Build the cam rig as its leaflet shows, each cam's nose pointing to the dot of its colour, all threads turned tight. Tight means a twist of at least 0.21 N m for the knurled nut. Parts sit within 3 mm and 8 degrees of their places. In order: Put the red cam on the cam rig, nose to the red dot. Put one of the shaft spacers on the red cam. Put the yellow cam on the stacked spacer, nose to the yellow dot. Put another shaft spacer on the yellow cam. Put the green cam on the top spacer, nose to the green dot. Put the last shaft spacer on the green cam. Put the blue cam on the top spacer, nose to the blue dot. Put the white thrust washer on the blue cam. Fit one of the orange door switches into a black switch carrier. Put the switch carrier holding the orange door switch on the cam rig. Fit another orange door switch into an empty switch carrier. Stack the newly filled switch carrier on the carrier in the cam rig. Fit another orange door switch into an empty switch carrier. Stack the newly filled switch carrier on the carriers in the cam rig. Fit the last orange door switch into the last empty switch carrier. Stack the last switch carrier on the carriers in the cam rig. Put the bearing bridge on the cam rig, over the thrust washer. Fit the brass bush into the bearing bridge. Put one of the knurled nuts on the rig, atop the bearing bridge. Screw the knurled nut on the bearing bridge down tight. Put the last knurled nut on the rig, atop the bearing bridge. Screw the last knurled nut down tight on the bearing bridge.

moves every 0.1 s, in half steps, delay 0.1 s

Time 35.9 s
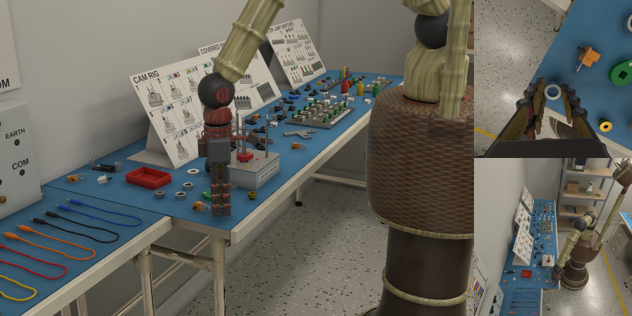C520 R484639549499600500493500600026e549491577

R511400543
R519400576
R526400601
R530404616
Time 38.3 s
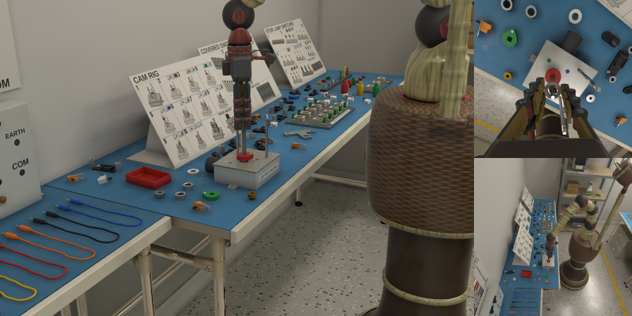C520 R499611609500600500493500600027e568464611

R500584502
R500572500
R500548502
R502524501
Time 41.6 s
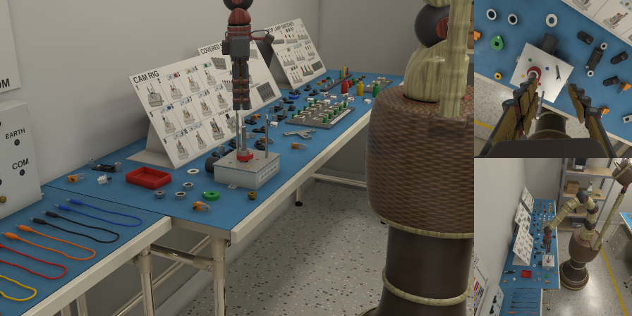C520 R498598623500600500500500600052e576458617

R502496500500502500500
R502496501
hold
B500496500
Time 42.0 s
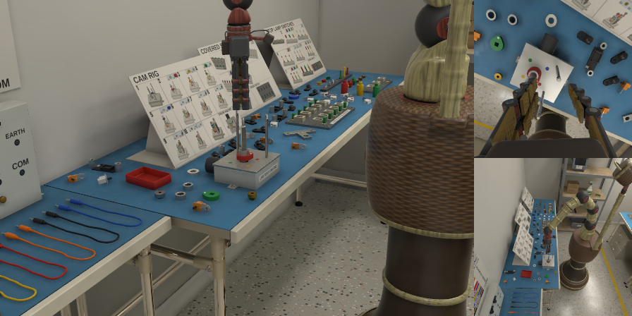C520 R498598623500600500501500600052e576458618

B501489500
B501481500
B501473500
B502465500
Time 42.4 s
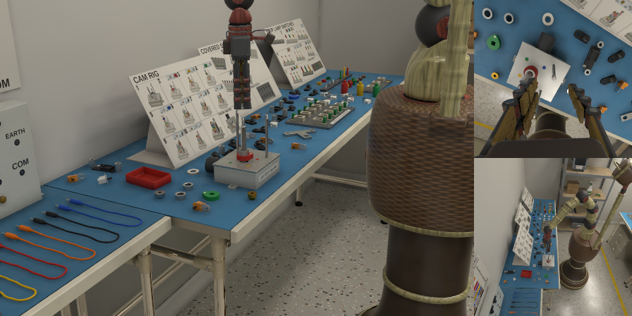C520 R500598628500600500501500600052e579458624

B502457500
B503450500
B503444500
B503439500
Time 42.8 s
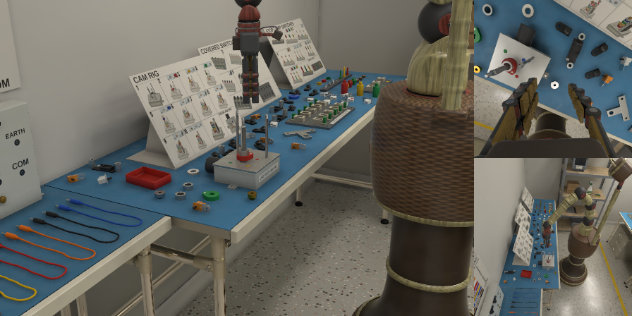C520 R508598645500600500501500600052e586458642

B503435500
B504431500
B504427499
B504425499
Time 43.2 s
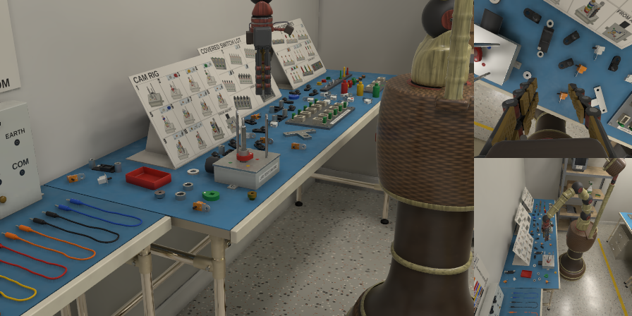C520 R518598669500600500501500600052e597458668

B504424500
B504424500
B504425500
B504427500
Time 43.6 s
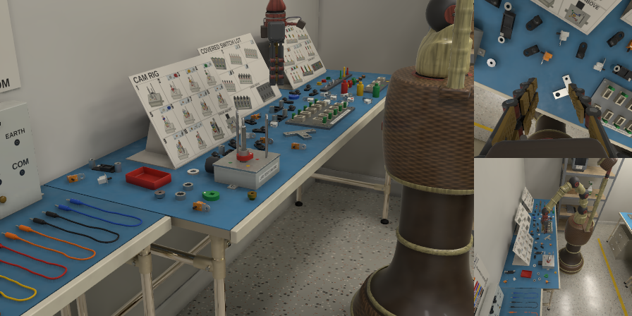C520 R531598698500600500501500600052e609458696

B504429500
B503432500
B503437500
B503442499
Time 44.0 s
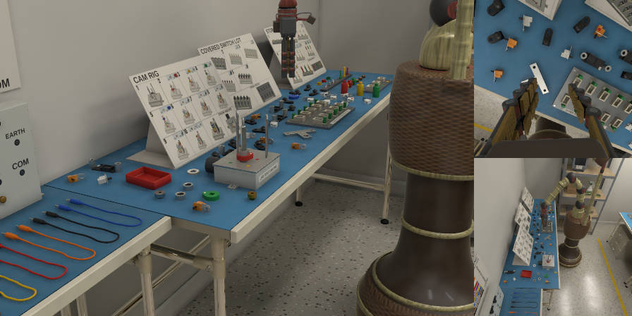C520 R542598725500600500501500600052e620458722

B503448499
B502455500
B502462500
B501469500
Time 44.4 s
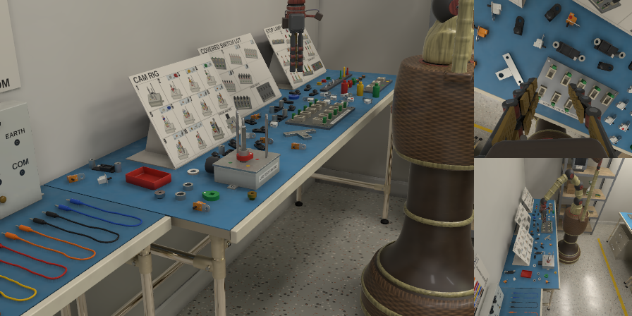C520 R550598744500600500501500600052e628458739

B501477500
B501486500
hold
hold
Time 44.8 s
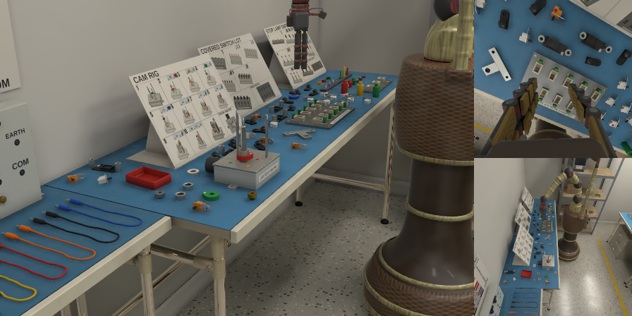C520 R553598752500600500501500600052e630458745

hold
hold
hold
hold
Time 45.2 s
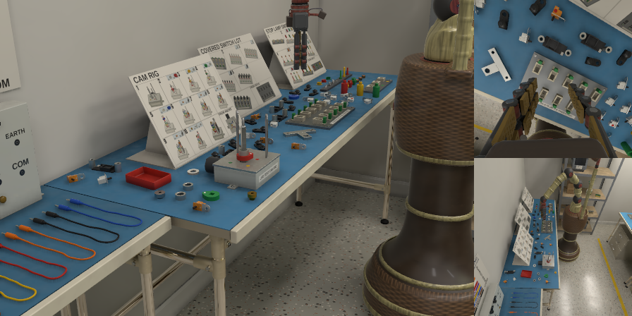C520 R553598751500600500501500600052e631458745

hold
hold
hold
R502500516500502500500
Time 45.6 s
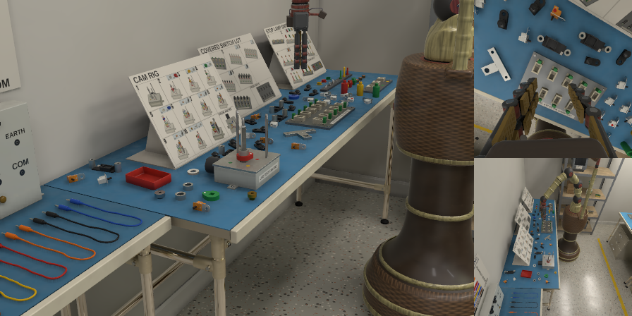C520 R553598751500600500501500600052e630458745

R503506536500506500500
R504518571500510500500
R503526600500514500500
R502532621500518500500
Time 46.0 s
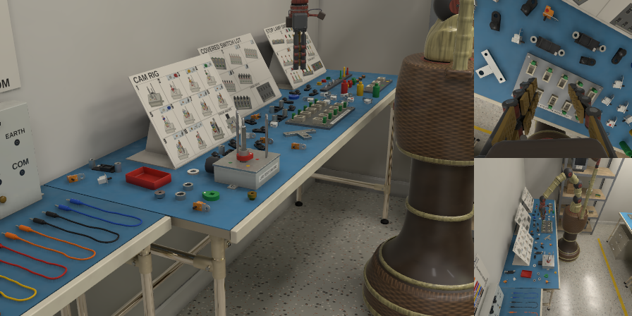C520 R553601761500600500506500600052e628460751

R502534628500520502500
R502534630500520502500
R504534629502518501500
R503534631502518500500
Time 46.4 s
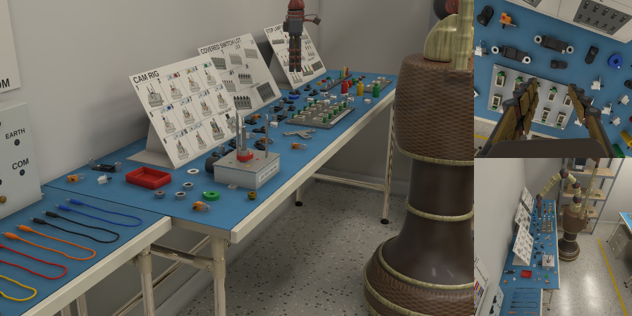C520 R553608787500600498519502598052e623466765

R502536630502520500500
R503536631502520501500
R502534630502518501500
R501534632502518501500
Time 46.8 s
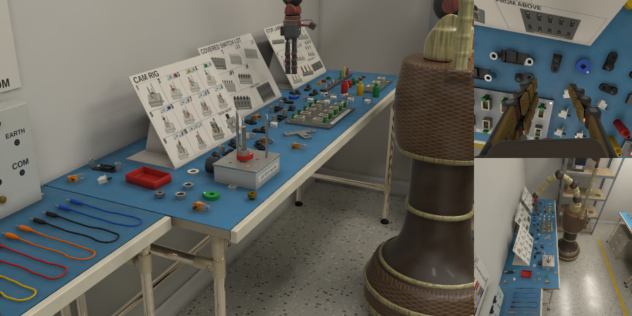C520 R553616814500600498532501595052e619475780

R500534630502520501500
R503534623504520501500
R502528611504516501500
R502520580502512500500
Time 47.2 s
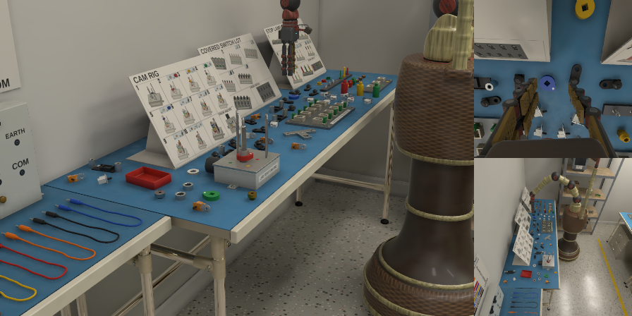C520 R553624840500600499545501589052e616486794

R502510549502508500500
R499502521
hold
hold
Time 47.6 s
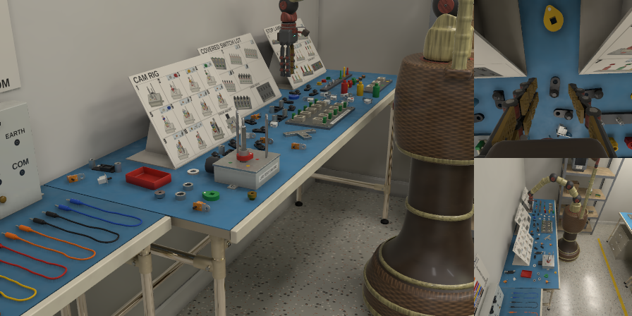C520 R553626849500600499549501587052e616490798

hold
hold
hold
R501496496
hold
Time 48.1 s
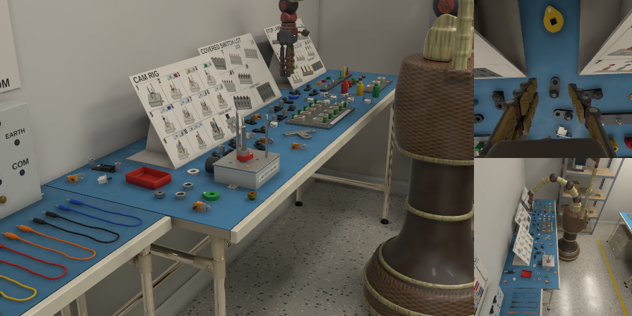C520 R553626849500600500549500587052e616489798

hold
hold
R491502504
R481510513
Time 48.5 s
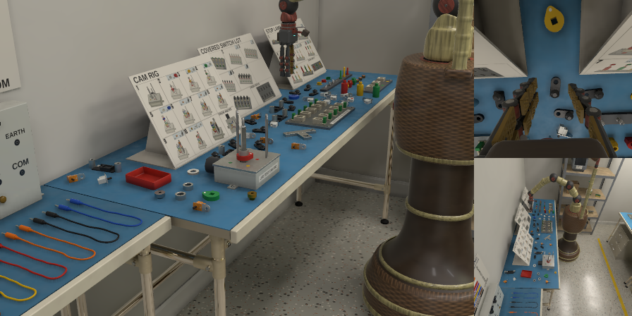C520 R552626849500600500549500587052e615490798

R461522524
R445532535500502502500
R436538541
R437538543500502502500
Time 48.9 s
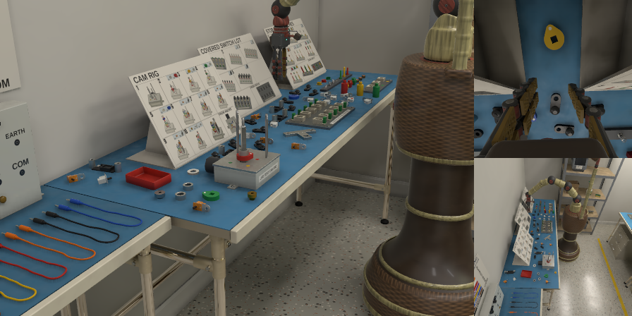C520 R542633856500600499550501587052e609502802

R436538541
R440538538502502501500
R454538530
R472536520
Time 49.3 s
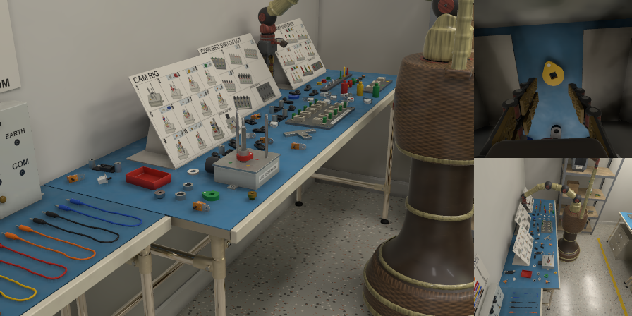C520 R530642864501600499551500586052e602520807

R487524507
R498512500
hold
hold
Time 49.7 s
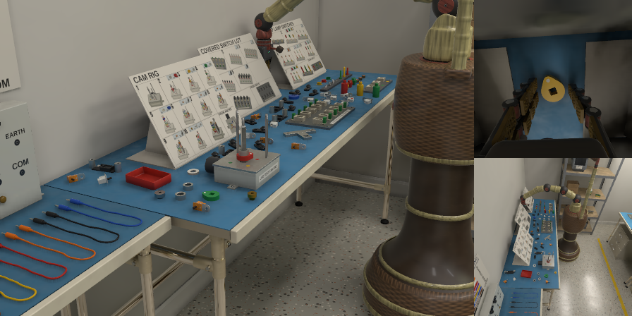C520 R528646865500600500551500586052e600525808

hold
hold
R501498498500500500477
hold
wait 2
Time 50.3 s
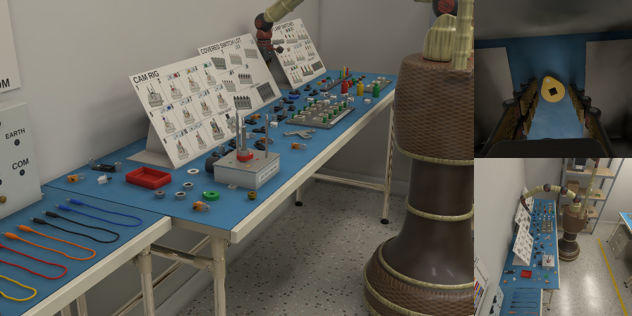C520 R528646865500600500551500586052e600525808

hold
hold
hold
hold
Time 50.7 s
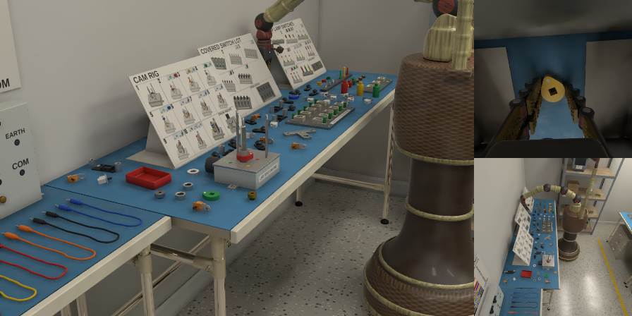C520 R528646865500600500551500586039e600525808

hold
hold
R503492497
R505484497
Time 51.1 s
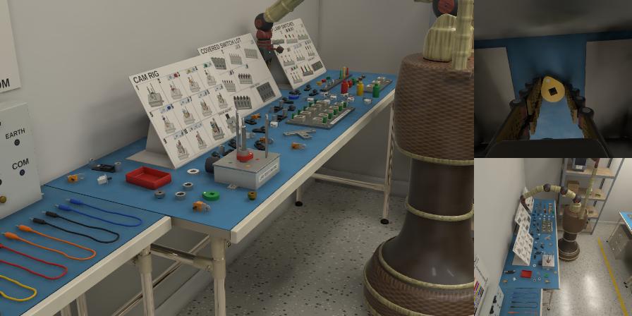C520 R528646865500600500551500586038e600524808

R512472491
R526458481
R546448470
R564444461
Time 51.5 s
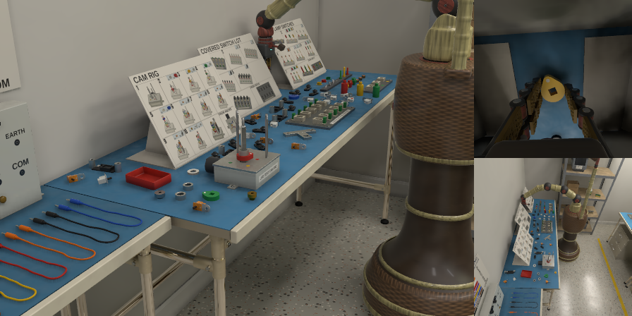C520 R531640863499600500551500586038e604513805

R577446455
R581450452
R579450453
R576452450497498497500
